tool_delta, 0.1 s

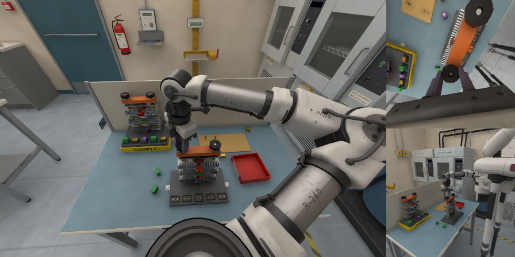R -41 386 320, -1 100 0, 61 1 -79, 37. Base. Camera 644, 0 69 72, 100 0 0

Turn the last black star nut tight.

R501501501499500545497 B500500500
